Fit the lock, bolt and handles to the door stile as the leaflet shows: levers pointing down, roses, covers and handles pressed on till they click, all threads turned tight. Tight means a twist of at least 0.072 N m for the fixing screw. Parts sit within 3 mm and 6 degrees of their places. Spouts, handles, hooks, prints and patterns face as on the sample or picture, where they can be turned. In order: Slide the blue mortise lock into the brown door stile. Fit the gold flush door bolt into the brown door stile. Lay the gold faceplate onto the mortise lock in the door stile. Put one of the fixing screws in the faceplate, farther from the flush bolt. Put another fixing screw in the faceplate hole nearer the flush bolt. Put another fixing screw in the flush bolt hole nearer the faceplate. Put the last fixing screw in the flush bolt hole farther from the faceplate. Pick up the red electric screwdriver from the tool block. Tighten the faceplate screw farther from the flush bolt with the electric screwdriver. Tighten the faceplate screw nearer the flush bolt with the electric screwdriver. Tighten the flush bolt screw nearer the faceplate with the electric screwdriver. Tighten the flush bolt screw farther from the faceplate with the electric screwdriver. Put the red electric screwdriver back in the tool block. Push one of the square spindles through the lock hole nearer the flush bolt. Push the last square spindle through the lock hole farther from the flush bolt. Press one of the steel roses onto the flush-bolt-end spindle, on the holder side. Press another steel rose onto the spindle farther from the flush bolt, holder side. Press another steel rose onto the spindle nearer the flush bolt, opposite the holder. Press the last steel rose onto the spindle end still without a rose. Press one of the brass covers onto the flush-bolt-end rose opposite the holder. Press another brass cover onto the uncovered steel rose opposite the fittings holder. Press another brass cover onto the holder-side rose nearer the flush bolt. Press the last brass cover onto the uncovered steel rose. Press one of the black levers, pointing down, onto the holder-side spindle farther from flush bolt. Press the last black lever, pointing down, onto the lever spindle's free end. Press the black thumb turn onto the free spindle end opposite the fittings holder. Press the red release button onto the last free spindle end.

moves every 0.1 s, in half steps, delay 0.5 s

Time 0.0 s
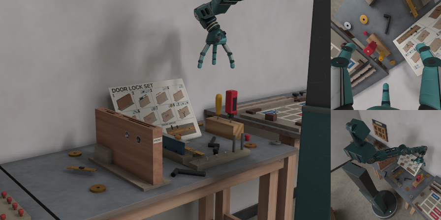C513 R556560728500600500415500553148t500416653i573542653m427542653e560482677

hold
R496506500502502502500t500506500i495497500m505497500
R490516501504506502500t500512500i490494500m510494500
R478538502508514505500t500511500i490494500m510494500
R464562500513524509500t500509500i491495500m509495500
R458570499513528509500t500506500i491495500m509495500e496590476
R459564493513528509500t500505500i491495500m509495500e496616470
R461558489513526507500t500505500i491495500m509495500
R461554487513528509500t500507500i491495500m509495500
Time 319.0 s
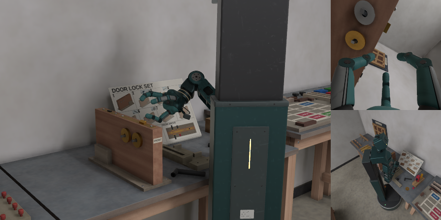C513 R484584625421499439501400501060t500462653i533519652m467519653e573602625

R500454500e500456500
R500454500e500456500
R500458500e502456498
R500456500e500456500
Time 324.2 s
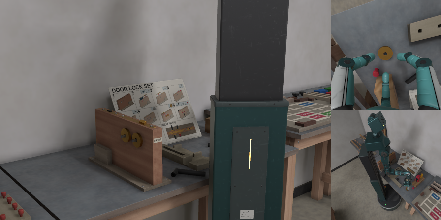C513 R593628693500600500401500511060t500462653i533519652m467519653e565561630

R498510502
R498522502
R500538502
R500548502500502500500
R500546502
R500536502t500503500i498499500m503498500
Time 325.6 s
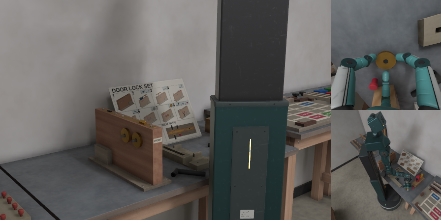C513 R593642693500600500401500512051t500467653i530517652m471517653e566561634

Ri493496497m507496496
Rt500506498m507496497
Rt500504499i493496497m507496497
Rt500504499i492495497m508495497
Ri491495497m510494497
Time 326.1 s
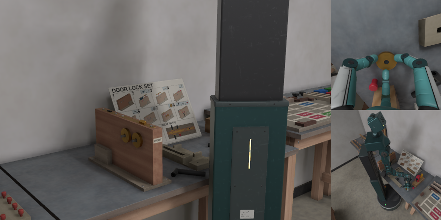C513 R593642694500600500401500512043t500470652i527516653m476514653e566561635

Rt500505499i490494497m511494496
R500500498t500506498i489493496m512493495
R500490498t500507497i487493495m513493494
R500478498t500508497i486492494m514492494
R494466494496498504500t500509497i485491494m515491493
R481460487491496511500t500506498i489494496m511494495
R458462471483496521500
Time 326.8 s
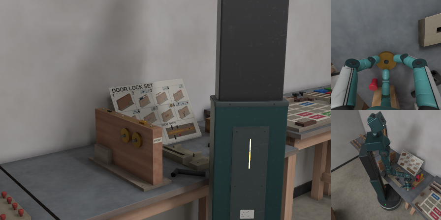C513 R593642694500600500401500512037t500475651i525515652m477513652e566561635

R437470454478498528500
R422478441476500530500m512493495
R415482438476500532500t500508497i487492494m514492494
R413484434476498532500t500509496i485491493m515491493
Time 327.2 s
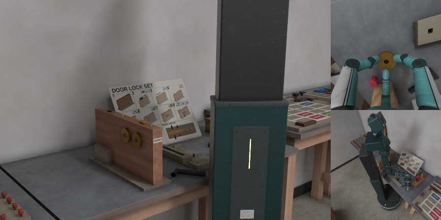C513 R592637692498600499401498511037t500475651i525515652m477513652e565561633

R411486434476496532500t500510496i484491493m516491492
R411488434476492532500
R411490434476490532500
R413492432474490532500
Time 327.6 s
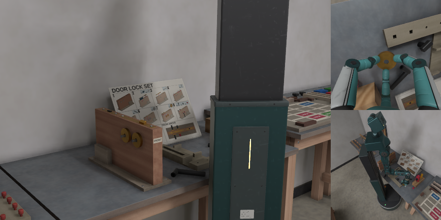C513 R579631683480597484402482512037t500475651i525515652m477513652e565561630

R413492432474490534500
R413490432474490536500
R413488436474492536500
R411486434474496534500
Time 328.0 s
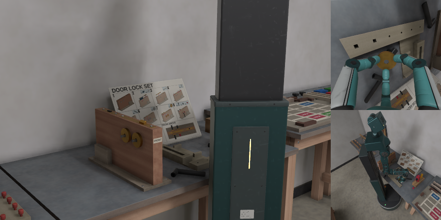C513 R560628668461586468408463512036t500475651i525515652m477513652e565561625

R413482434472498532500
R415478432472500530500
R415476432470502530500
R419474429470506526500
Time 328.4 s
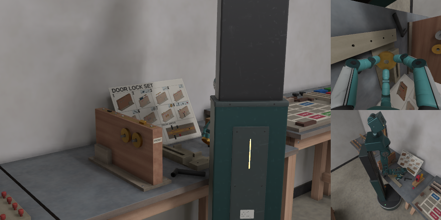C513 R542626654446568451418445514036t500475651i525515652m477513652e566561622

R421470429467508522500
R425468425467508520500
R427468423469508520500
R433472426473510520500
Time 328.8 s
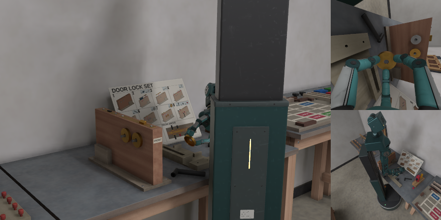C513 R523621640435545439431432524036t500475651i525515652m477513652e568561621

R439478434477512520500
R455486451485510515500
R468494466491506509500
R481498483
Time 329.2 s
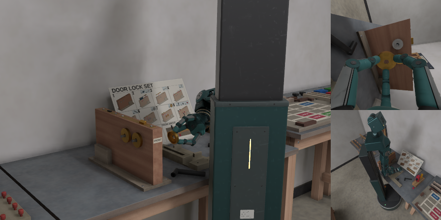C513 R507614625427519434444429542036t500475651i525515652m477513652e571560621

R489500493
Rt500506498i489494496m511494495
R498502498
hold
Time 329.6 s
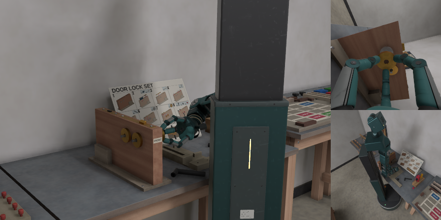C513 R496609613422501437455429554036t500475651i525515652m477513652e575560622

hold
hold
R494500496
R487502489
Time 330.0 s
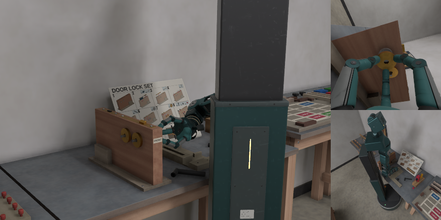C513 R494609611422500438456429556037t500475651i525515652m477513652e575560623

R483502485
R483500483
R483500485
R485500489
R489500493
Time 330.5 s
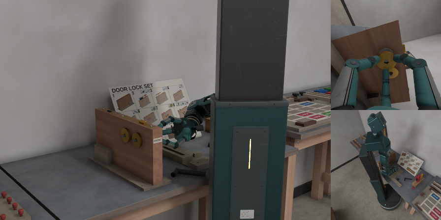C513 R493609611421500438456429555037t500475651i525515652m477513652e575560623

R492500495
hold
R498500498
hold
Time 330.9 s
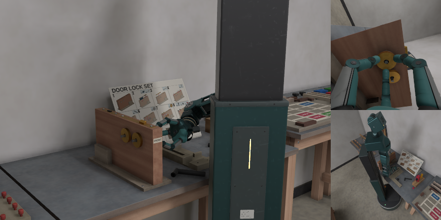C513 R489609607421500438456429556037t500475651i525515652m477513652e575560625

hold
R496500496
R491500493
R487500491
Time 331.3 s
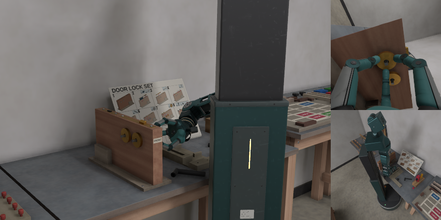C513 R488609606421500438456429556037t500475651i525515652m477513652e574561626

R481500487t500507497i488493495m513493494
R477500484t500508497i486492494m514492494
R473500482t500510496i484491493m516491493
R475500482
hold
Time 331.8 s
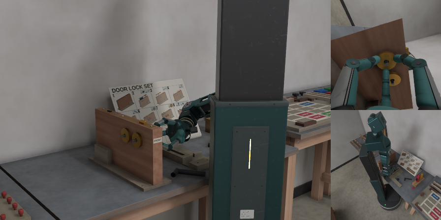C513 R488609606421500438456430556037t500475651i525515652m477513652e574561626

R475500482
hold
hold
R483500487
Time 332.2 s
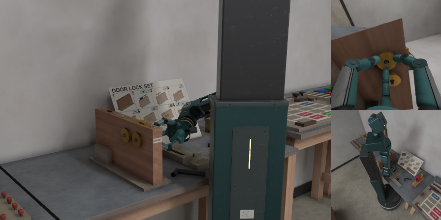C513 R487609606422500438456430556037t500475651i525515652m477513652e574561627

R489500493t500509497
R494500496t500504499i490494497m510494496
R498502498t500494501i500500499m499501500
R500502500t500487502i507504501m491505501
R502500500t500485502i508505501m489506501
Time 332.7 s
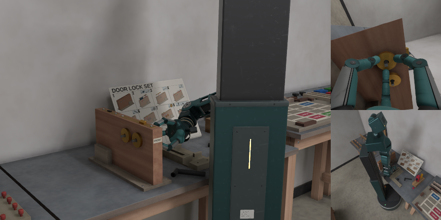C513 R487609606421500438456430556037t500476651i525515651m477513652e574561627

R504500504i508505501
R513500509t500497500i504502500
R525500520i501501500
R536498534504500500500t500503500i497499500m503498500
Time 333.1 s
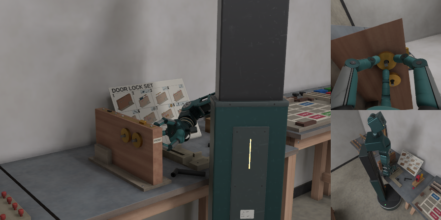C513 R487609606422500438456430556037t500475651i526515652m477513652e574561626

R540494555518496499500t500505500i496498500m505497500
R537490578534492496500t500505500i496498500
R531484598550492493500t500505500i496498500m505497500
R528478608560492492500t500504500i496498500m503498500
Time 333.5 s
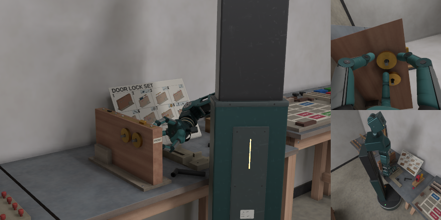C513 R488609607422500438456430555061t500461653i534519652m467519653e574561626

R526474612564494492500t500502499i498499499m502499499
R526470612564494494500t500506498i493496498m508496497
R528468610564494492500t500501500i499499500m502499500
R529468606563494490500t500505499i494496498m506496498
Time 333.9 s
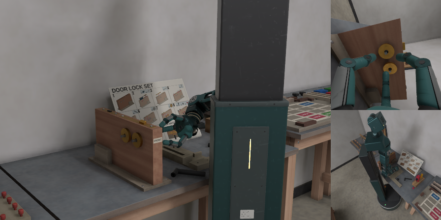C513 R496609617423509436454424546052t500466653i531518652m471517653e575560622

R531466604563494490500t500498501i502501501m496502501
R531466602563494488500m496502501
R531466600561492486500
R531466598561492484500
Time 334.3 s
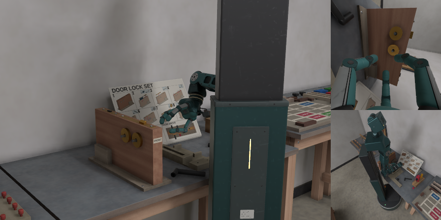C513 R502604640428539443448415508043t500470652i526515651m475514652e572560620

R531464600561492482500
R529462600561490478500
R525460601558490476500
R521460599556490476500
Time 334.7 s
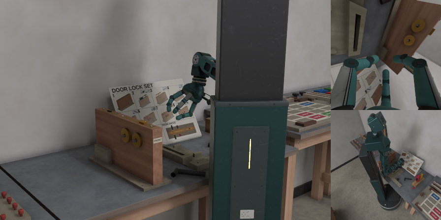C513 R509599662434566464442425470040t500471652i525514652m476514652e570561622

R516462589551490478500
R513468573543490481500
R508476552529494486500
R504486532519496491500
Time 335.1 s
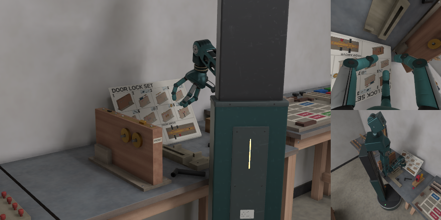C513 R516592683445583491436452440043t500470652i526515652m474515652e568561625

R501494514
R500498504
hold
hold
